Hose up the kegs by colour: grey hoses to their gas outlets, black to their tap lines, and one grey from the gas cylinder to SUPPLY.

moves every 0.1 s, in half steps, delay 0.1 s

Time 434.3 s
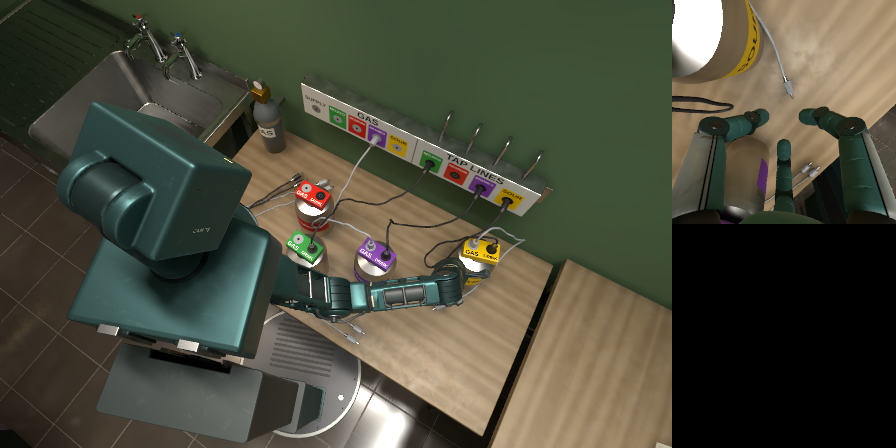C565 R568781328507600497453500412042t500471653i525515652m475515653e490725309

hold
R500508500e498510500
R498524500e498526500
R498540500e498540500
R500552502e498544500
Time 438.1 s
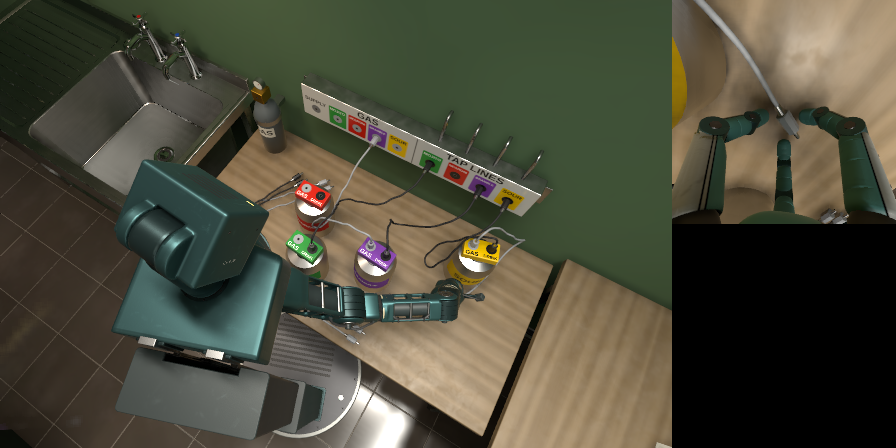C565 R573817325500600500442500419042t500471653i525515652m475515653e499742308

hold
Rt500503500i498499500m503498500
Rt500506500i496498500m505497500
Ri496498500
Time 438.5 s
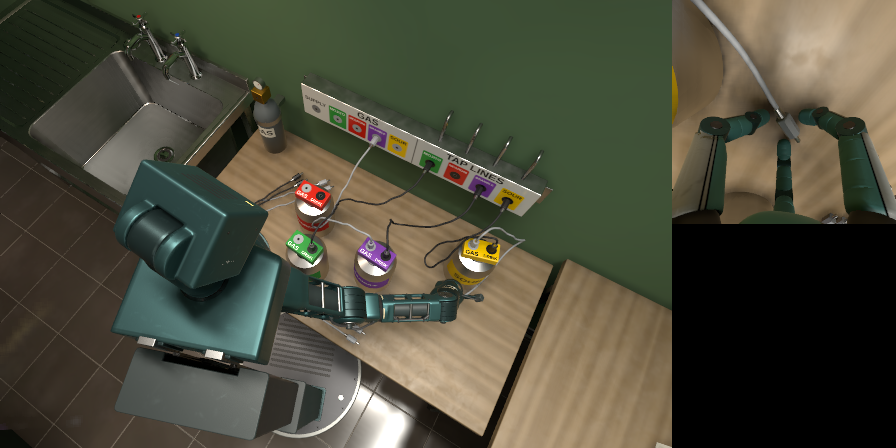C565 R573818325500600500442500419039t500473653i524514652m476514653e499743308

Rt500506500i496497500m505497500
Rt500505500i496497500m505497500
Rt500506500i496497500m505497500
Rt500506500i496497500m505497500
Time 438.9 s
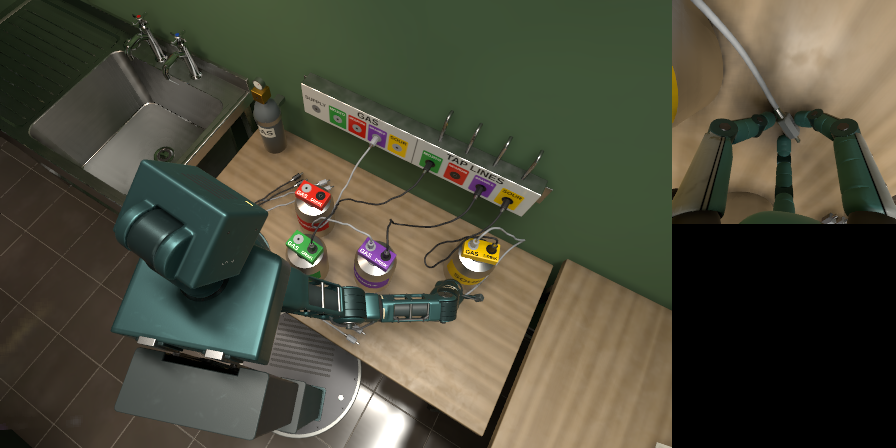C565 R573818325500600500442500419025t500480653i519511653m482510653e499743308

Rt500502499i498499499m502499499
Rt500505497i491495496m508495496
Rt500510495i485491492m513492493
Rt500513494i482489490m516491491
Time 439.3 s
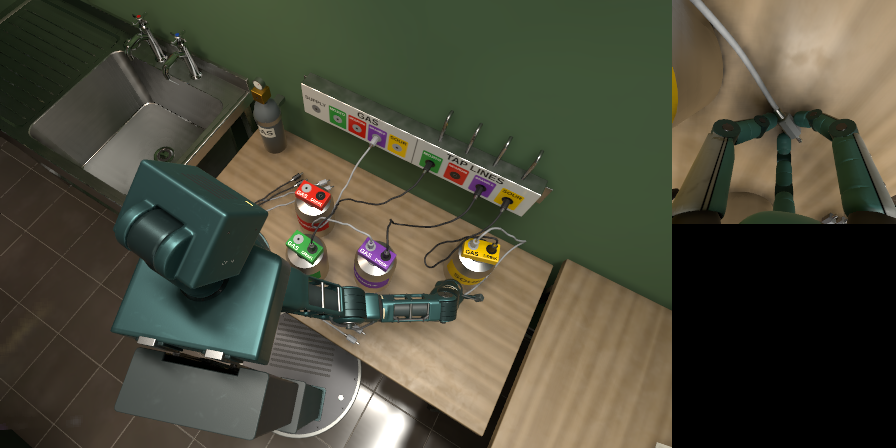C565 R573818325500600500442500419021t500483652i519511653m485508652e499743308

Rm512494493
Rt500510495m509495495
Ri482489490m508496495
Ri482489490m508496496
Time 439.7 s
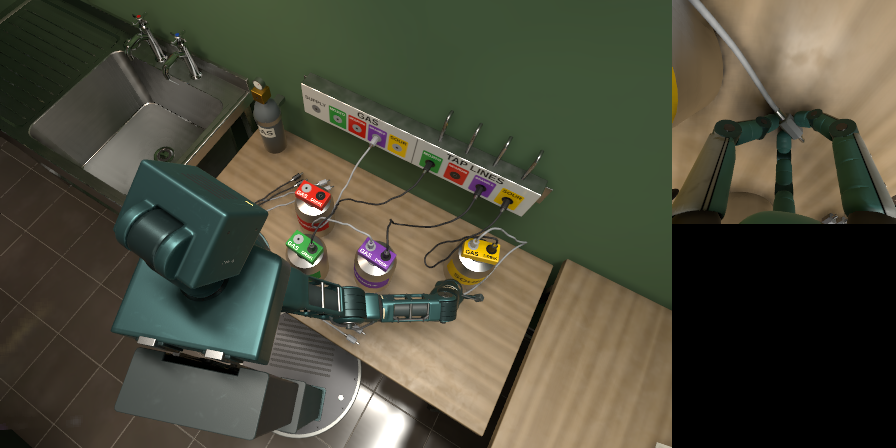C565 R573818325500600500442500419017t500485651i519511653m489506650e499743308

R500498498i482489490m508497496
R498488490500498500500i482489490m508497496
R493480477500494500500i482488490m509497496
R488484451500490500500t501509495i482488490m509498496
R484492430500486500500t501509495i482488490m509498496
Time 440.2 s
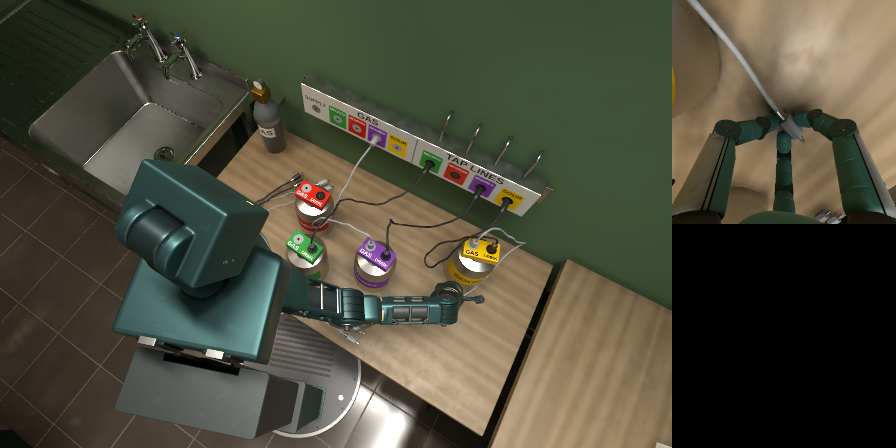C565 R572815320500600500445500416017t500485651i519511653m489507650e497744306

R481496418500484500500t501509495i482488489m509498496
R480498414500484502500t501505498i487490493m504501499
R480500414500484502500t501505498i487490493m503502500
R480498414500482500500t501505498i486489492m503502499
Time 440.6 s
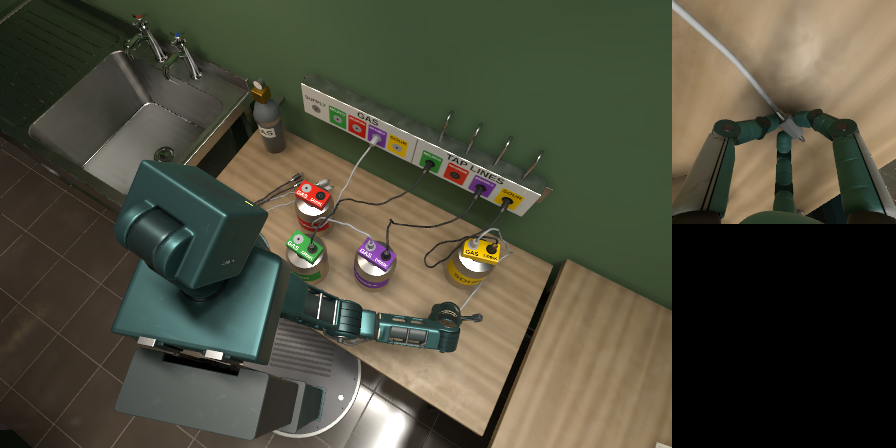C565 R568814305500600500453500412018t500484651i519511653m488507651e496744300

R479498419500484500500t501506498i484488491m504502499
R483500426498486500500t501506497i484488490m504502498
R487512448498490500500t500507496i488493494m509495495
R492524473t500507497i489494495
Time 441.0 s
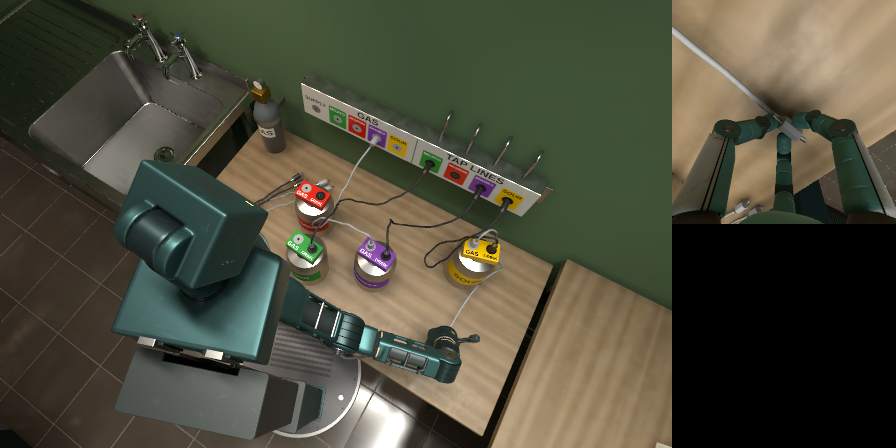C565 R565814289501600500463500407018t500484652i517510651m486508651e496743293

R496520491t500502498i493496497m504497497
Rt500493500i501501499m495503500
Rt500488501i507504500m489507501
R500500500500498500500t500487502i508504501m488507502
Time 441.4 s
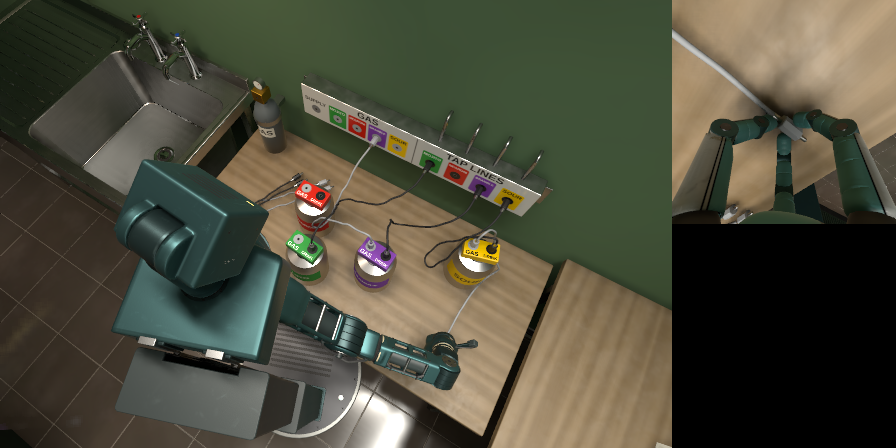C565 R564818287500600500465500407023t500481651i519511652m484509651e497742291

Rt500490501
Rt500496501
Rt500500501i501500500m499501500
R500498502t500502500
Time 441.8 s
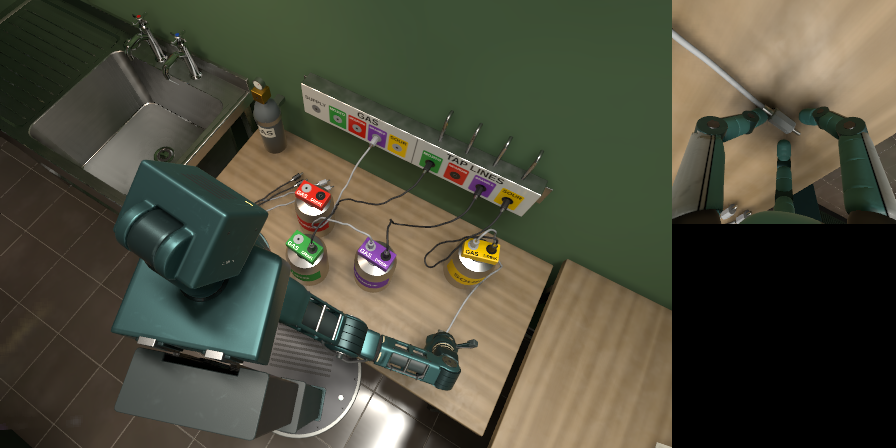C565 R564818287500600500465500406043t500469653i525515653m474515652e498742290

R500490502
R500480500
R500462500
R498446500
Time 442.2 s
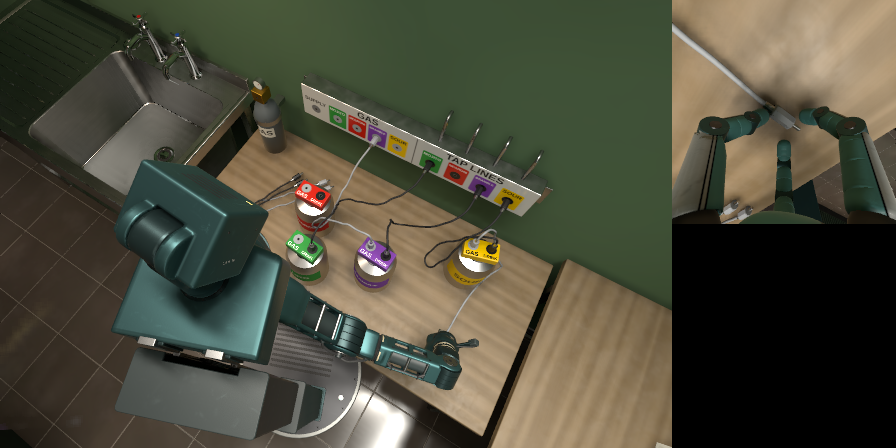C565 R564815287500600500465500406042t500471653i526515653m474515652e497742291

R500430500
R498426500
R500448500
hold
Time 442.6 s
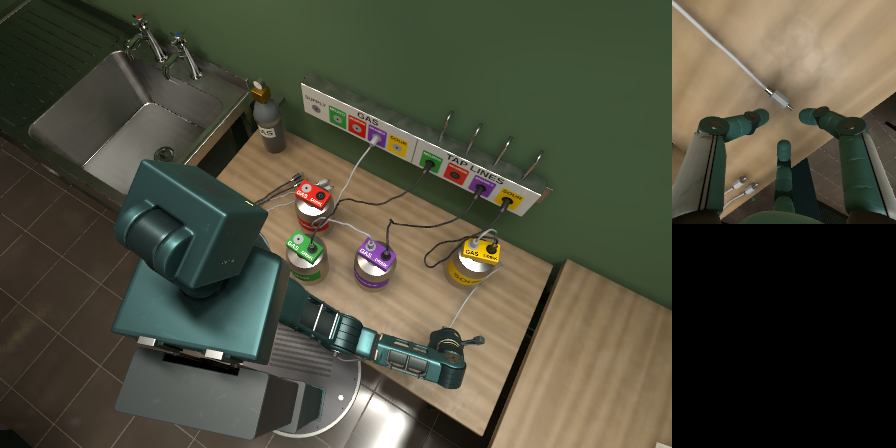C565 R564800287501600500465500406042t500471653i526515653m474515652e495744291

hold
hold
B500500500
R501500504 B499500499
R501500506 B499500498
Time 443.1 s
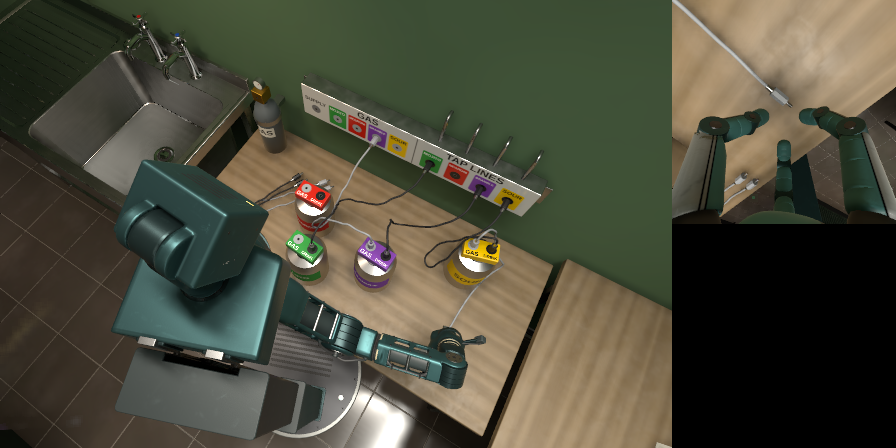C565 R564800287500600500465500406042t500471653i526515653m474515652e495743291

R502500508 B497500496
R500500512 B496500494
R501500516500498500500 B495500493
R502500522 B494500492
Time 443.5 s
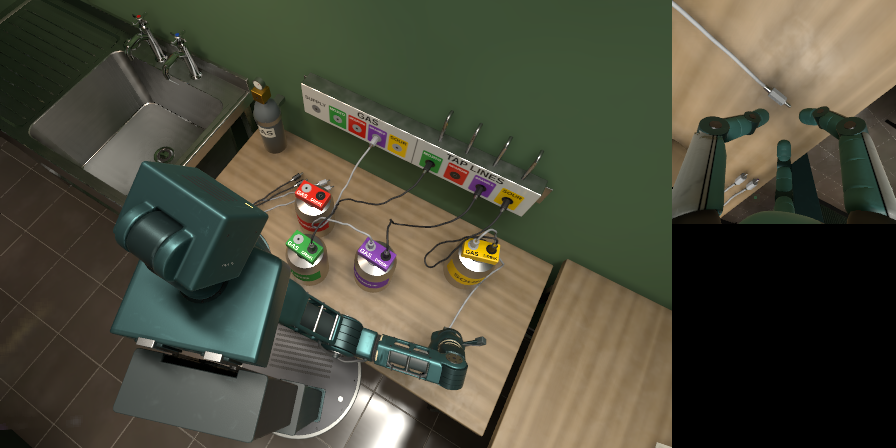C565 R564800286500600500464500407042t500471653i526515653m474515652e495744290

R504500528500496500500 B493500490
R503500532500496500500 B492500489
R503500536500496500500 B491500487
R504500540500496500500 B490500485
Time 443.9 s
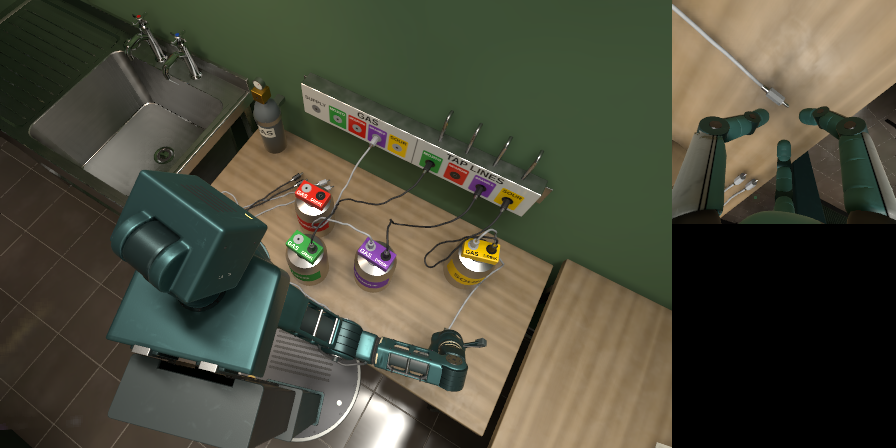C565 R564800285500600500464500407042t500471653i526515653m474515652e495744289

R505500542500494500500 B489500484
R505500546500494500500 B488500483
R507500552500494500500 B487500482
R505498556502492500500 B487500480
